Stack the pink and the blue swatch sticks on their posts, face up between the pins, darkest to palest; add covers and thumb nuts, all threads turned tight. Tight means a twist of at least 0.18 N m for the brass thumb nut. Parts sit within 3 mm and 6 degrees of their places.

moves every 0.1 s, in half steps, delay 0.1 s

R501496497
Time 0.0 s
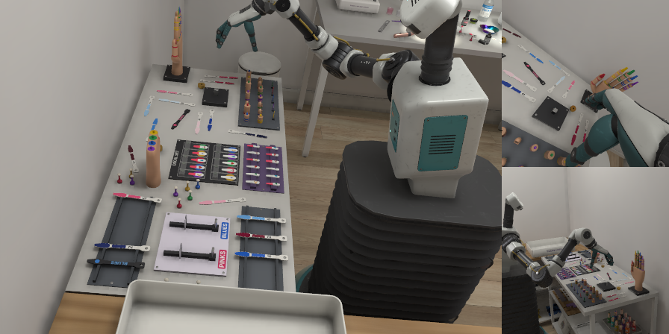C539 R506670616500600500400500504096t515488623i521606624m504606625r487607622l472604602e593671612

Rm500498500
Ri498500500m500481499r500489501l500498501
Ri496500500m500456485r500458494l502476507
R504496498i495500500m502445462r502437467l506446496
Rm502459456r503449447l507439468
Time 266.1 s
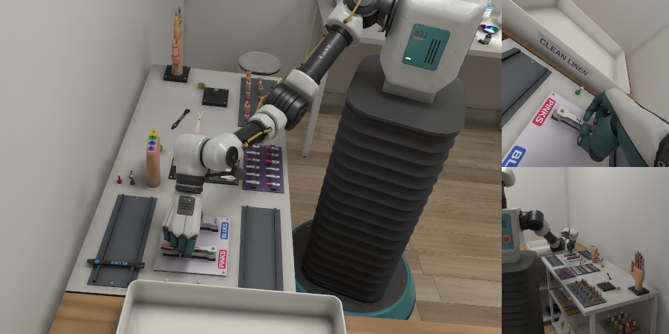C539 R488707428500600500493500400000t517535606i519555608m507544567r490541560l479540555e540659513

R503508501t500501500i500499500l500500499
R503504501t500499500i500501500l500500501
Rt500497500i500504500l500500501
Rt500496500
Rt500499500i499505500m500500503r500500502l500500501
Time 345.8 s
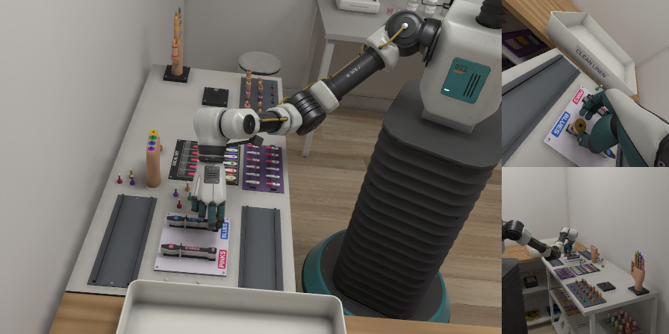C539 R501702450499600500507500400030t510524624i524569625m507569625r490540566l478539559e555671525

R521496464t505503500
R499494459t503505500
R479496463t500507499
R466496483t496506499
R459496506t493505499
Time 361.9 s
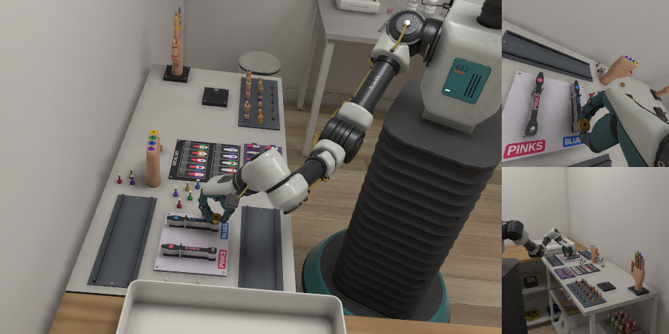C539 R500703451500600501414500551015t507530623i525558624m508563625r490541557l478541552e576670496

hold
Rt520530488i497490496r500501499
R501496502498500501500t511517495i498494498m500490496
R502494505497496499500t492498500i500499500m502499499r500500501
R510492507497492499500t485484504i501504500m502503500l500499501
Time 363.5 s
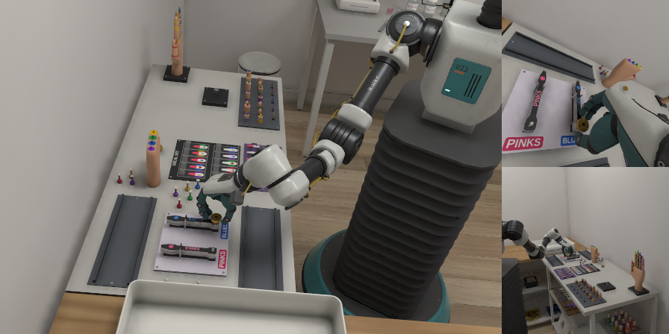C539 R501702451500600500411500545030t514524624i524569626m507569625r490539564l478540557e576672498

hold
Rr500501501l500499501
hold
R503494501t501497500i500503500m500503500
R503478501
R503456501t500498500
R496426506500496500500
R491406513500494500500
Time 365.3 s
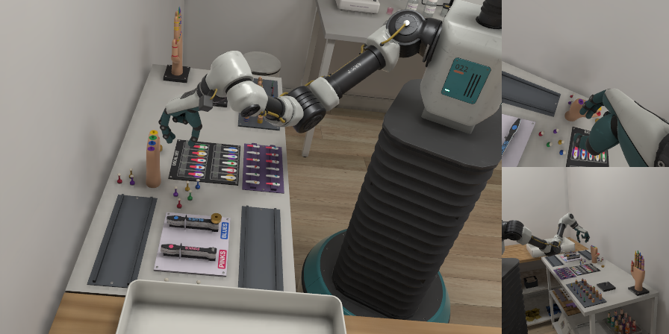C539 R475669483500600500404500526036t515521624i524572626m507572625r490540566l479539560e551663521

R449510606500486500500
R454520607501486502500
R461534599500486500500
R469544591498486501500
R475560581498488501500
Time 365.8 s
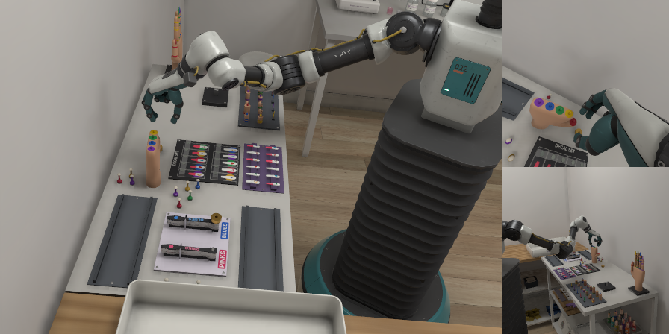C539 R461674509500600500401500514036t515521624i524572626m507572625r490540566l479539560e542657557

R481576570500488500500
R486590552500490500500
R492596535500492500500
R497584517498494501500
R501560506
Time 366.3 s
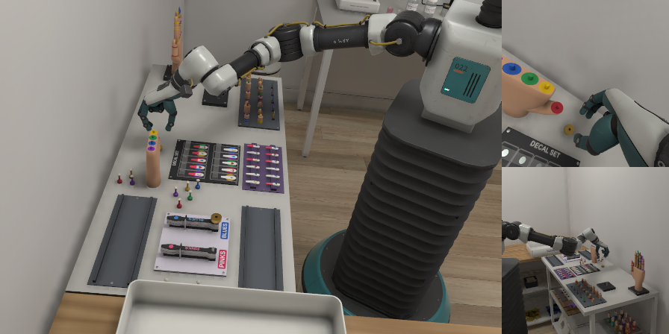C539 R456692524500600500400500505036t515521624i524572626m507572625r490540566l479539560e543646578

R503532503501498502500
hold
hold
hold
hold
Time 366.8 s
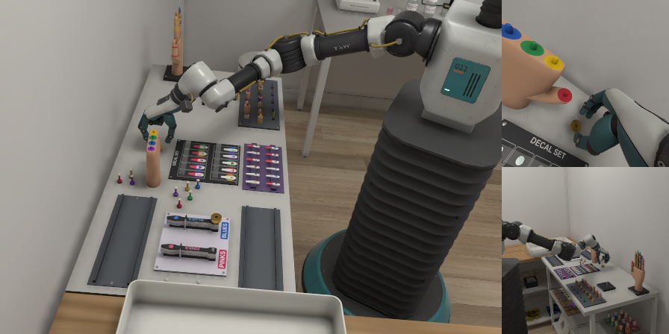C539 R456704526500600500400500502036t515521624i524572626m507572625r490540566l479539560e545653577

R502508499
R500518500
R500526500
R502524499
R504518500
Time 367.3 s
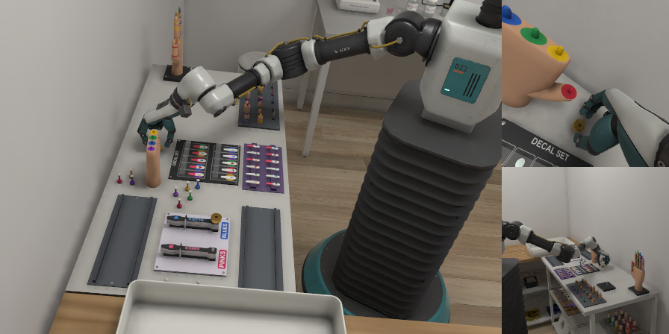C539 R455708526500600500400500502036t515521624i524572626m507572625r490540566l479539560e546657575

R503510501
hold
hold
R503496501
Rt500506500i500494500m500495500
hold
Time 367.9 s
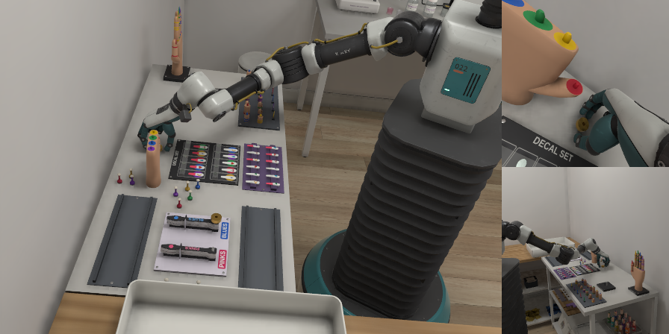C539 R455711526500600500400500502035t515521624i524572626m507572625r490540566l479539560e547659573

Ri500494500m500495500
Rt500504500i500493500m500495500
Rt500504500i500494500m500495500
Rt500504500i500493500m500495500
Rt500499500i500499499m500497500
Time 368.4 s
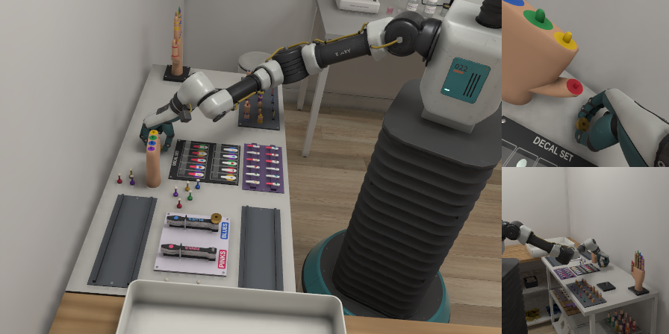C539 R455711526500600500400500502020t515528625i524562626m507564626r490540566l479539560e547660573

Rt501505499i499496499m500498499
Rt501511497i499495498m499497498r500500498l500501498
Rt501514496i499493498m499496498r500500497l501500497
Rl501501497
Ri498492498m500495498r500500497l501501497
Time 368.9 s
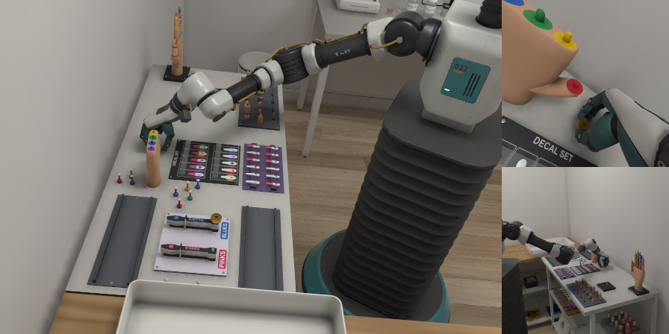C539 R455711526500600500400500502018t514529624i524561626m506563625r491540564l479539557e547660573

Rt502512497r500500497
Rl500500498
Rr499500497l500500498
R503492501
R503476501r500501497l500501498
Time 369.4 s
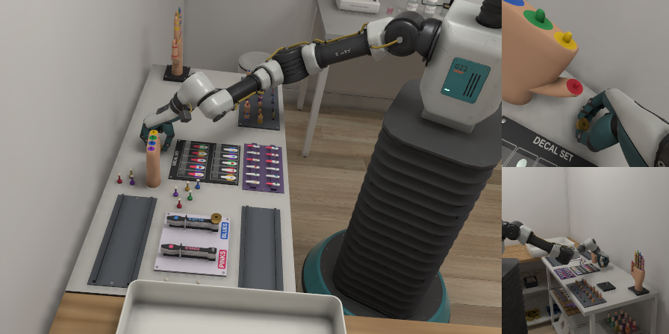C539 R455711526500600500400500502018t515529624i524561626m506563625r490540559l479540554e547660573

R503456501500496500500
R498428495500478500500
R492408486500456500500r499501499l500501499
R486402474500440500500
R482410464500436500500
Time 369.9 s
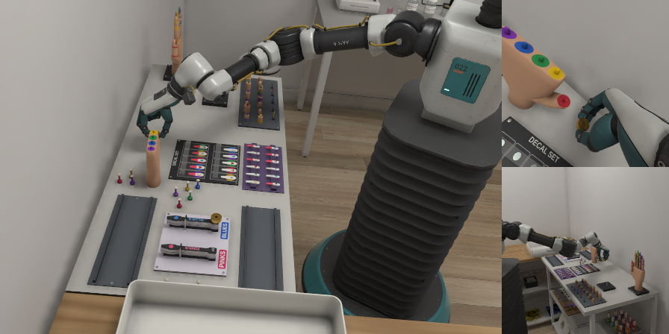C539 R454696524500600500402500482018t515529624i524561626m506563625r490541557l478541552e543648578

R481424463498438501500r500501499l500500499
R483436464498442501500
R489446466500446500500
R496446462500448500500
R503448459501446502500
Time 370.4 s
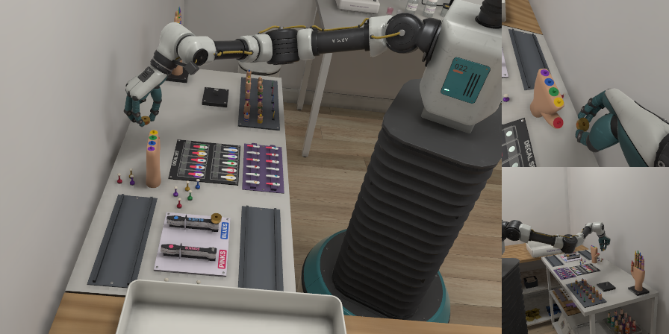C539 R449680514501600499423500436018t515529624i524561626m506563625r490542556l478542551e538644568

R531452462501440502500
R565464468501436502500
R583478484499442503500
R587492498500454500500
R565498503500472500500
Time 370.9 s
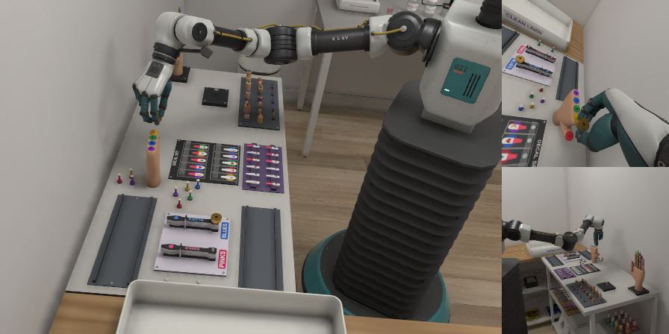C539 R460672506500600499464499407018t515529624i524561626m506563625r490542556l478542551e536641564

hold
hold
hold
R504496500
B502502503
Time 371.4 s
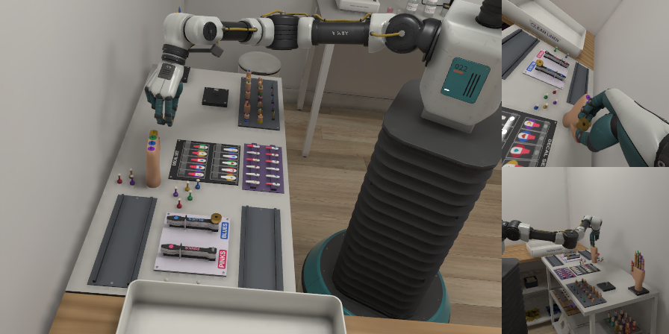C539 R466672506500600499472499404018t515529624i524561626m506563625r490542556l478542551e537636573

B508510514
B517521532
B526533549
B532541560
B534543563
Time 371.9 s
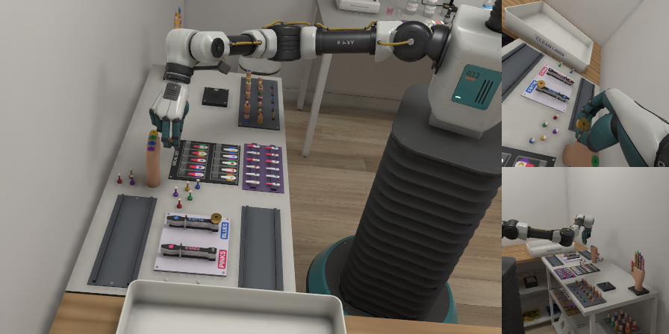C539 R475672475500600499482499402018t515529624i524561626m506563625r490542556l478542551e538635554

B532540558
R500496511500500500500 B525531545
Rt501512497r500501500 B515519528
hold
hold
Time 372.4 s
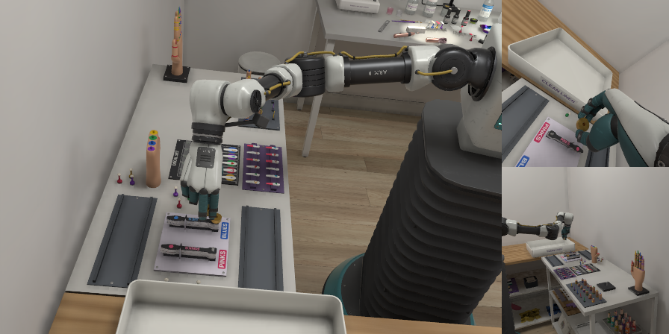C539 R497672426500600500498500400018t515529624i524561626m506563625r490543556l478542551e547635512

hold
hold
hold
hold
hold
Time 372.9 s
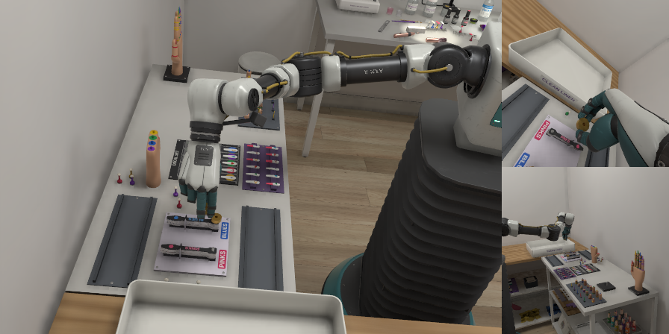C539 R496672428500600500498500400018t514529624i524561626m506563625r490543556l478542551e547636511

hold
R510530507
R516566506
R521598508
R523604507
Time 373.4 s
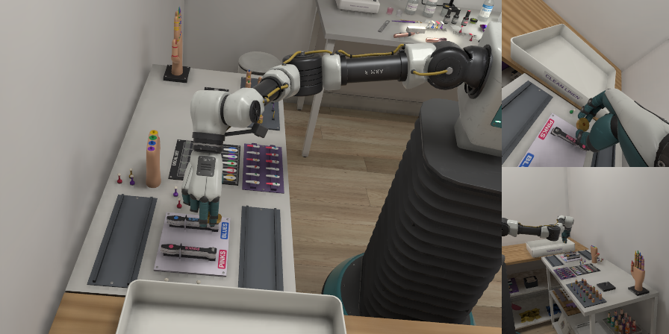C539 R497681428500600500498500400018t514529624i524561626m506563625r490543556l478542551e547636514

R521590508
R516560506
R508528503
hold
hold
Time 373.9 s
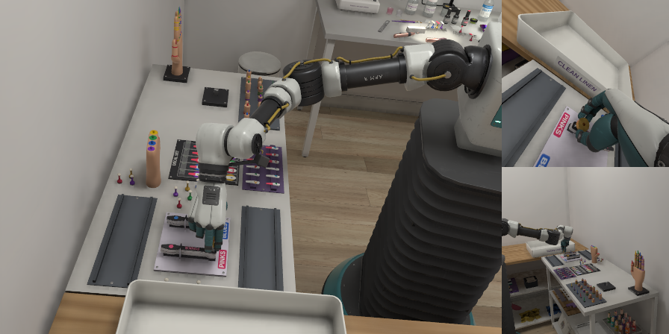C539 R500699429500600500498500400018t514529624i524561626m506563625r490543556l478542551e549643516

R503494503
hold
hold
R503498503501500497500
R503502503499500492500
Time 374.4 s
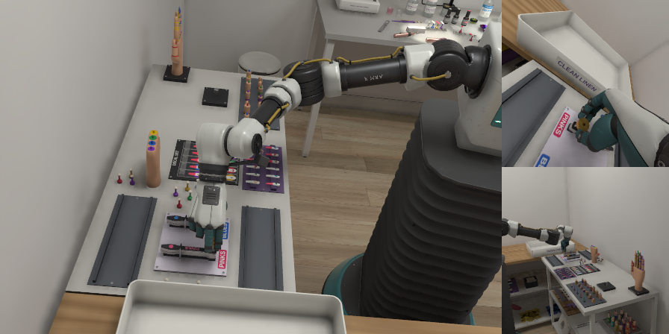C539 R500699429500600500498500400018t514529624i524561626m506563625r490543556l478542551e549643516

R505506502499500492500
R505506502
R505506502499498498500
R503504503
R503494503500500500500
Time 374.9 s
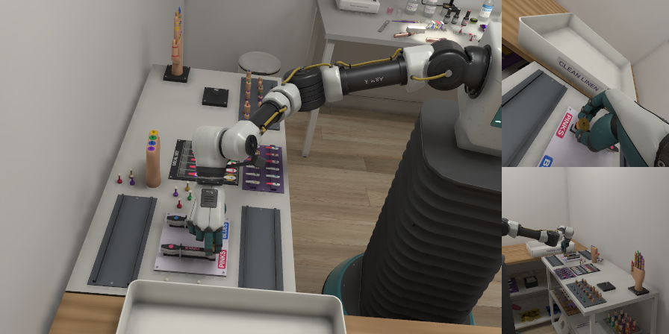C539 R501701429505600499498499400018t514529624i524561626m506563625r490543556l478542551e550645514

Ri499491497
R503490503
hold
hold
hold
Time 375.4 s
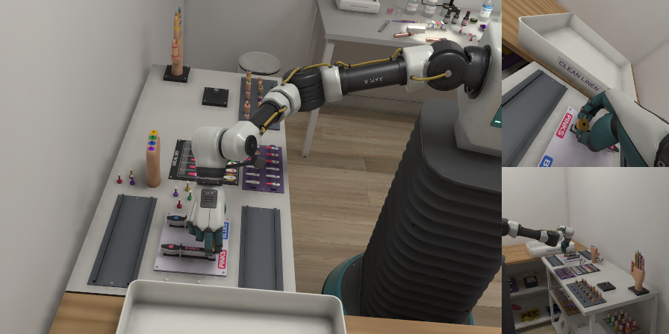C539 R501700429505600499498499400018t514529624i524561626m506563625r490543556l478542551e550645514

R503488501
R503482501
R503484501
hold
hold
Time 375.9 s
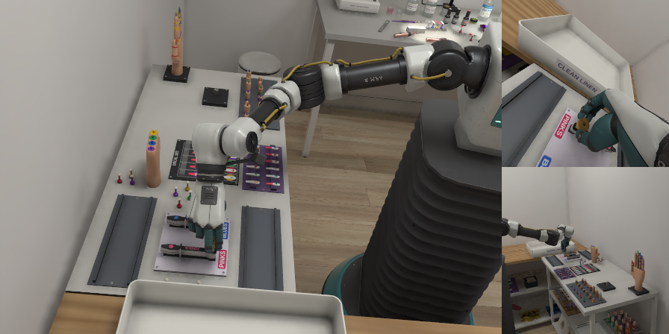C539 R501698429505600499499499400018t514529624i525561626m506563625r490543556l478542551e549644514

hold
R503498503
R503502501
R503506501
R503506501
R503504503t503512498i498491497
R503504503
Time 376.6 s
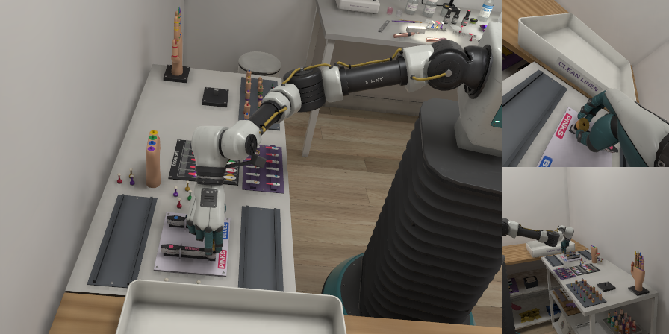C539 R501700429505600499499499400018t514529624i525561626m506563625r490543556l478542551e550646513

R503502503
R503496503
hold
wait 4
Ri498492497m500496499
R503496503502500504500t501506499i499496499m500498500
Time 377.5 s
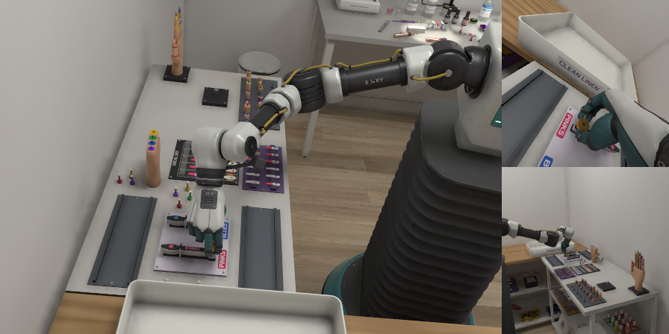C539 R501701429505600499499499400018t514529625i524561626m506563625r490543556l478542551e550646513

R503496503502496510500t500499500i501500500m500500499
R502496504501472508500t500497500i500502500m500502500
R502496504500446504500t500495500i500504500m500504500
R503496501500434500500t500495500i500507499m500506500r500498502l500499502
R503496501500436500500t500498500i499506499r500497504l500499503
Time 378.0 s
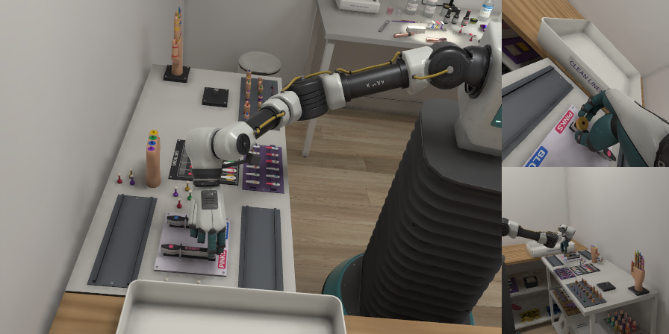C539 R500701429500600500522500403026t514525625i525566626m506567626r490543556l478542551e551649508

R507494501500452500500t501509499i499497499m500495499r500498510l501498509
R509494500500474500500t501509500i499499500m500495500r500499508
Ri499500500m500495500l501499505
Rt500500499i500502500m500495500
Rt500500499m500495500
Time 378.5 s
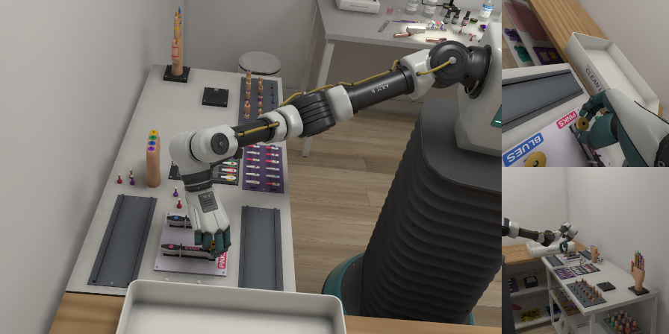C539 R501701429501600500549500413022t515529625i524568625m506565626r490540566l479539560e553650491

Rt501507498i500497499m500498499
Rt501513497i499495499m500498498r500500498l500500498
Rt501512498m500499499r500500497
Ri500498500m500498499l501500497
Rt501510498i500498500m500496499r500500497
